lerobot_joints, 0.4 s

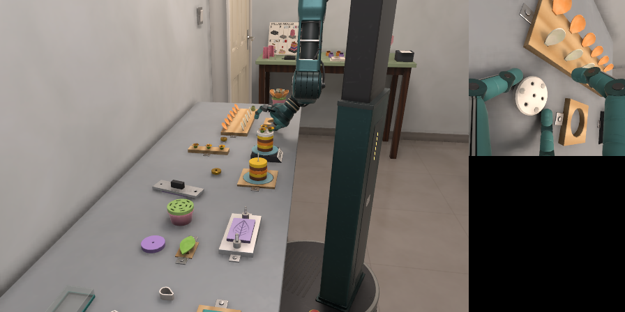R joints 69 -31 113 40 -100 -17, 286 -64 34, 78 -12 -61, 17 -90 40, 75, tips 0 -45 153, 40 23 153, -40 23 153. Torso joints 772. Base. Camera -411 1268 560, 49 -78 -40, -85 -53 -1
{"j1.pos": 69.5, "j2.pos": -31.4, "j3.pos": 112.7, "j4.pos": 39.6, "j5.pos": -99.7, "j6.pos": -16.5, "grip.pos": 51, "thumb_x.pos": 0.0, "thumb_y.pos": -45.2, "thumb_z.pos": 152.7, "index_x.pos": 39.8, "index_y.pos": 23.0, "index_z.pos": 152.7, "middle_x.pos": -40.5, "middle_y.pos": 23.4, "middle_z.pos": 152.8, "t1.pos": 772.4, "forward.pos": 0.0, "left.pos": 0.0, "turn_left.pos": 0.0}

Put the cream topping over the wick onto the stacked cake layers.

{"j1.pos": 69.0, "j2.pos": -31.1, "j3.pos": 111.3, "j4.pos": 39.5, "j5.pos": -98.6, "j6.pos": -16.8, "grip.pos": 37, "thumb_x.pos": 0.0, "thumb_y.pos": -35.1, "thumb_z.pos": 151.9, "index_x.pos": 29.5, "index_y.pos": 17.0, "index_z.pos": 151.3, "middle_x.pos": -30.0, "middle_y.pos": 17.3, "middle_z.pos": 151.3, "t1.pos": 772.3, "forward.pos": -0.1, "left.pos": 0.0, "turn_left.pos": 0.0}
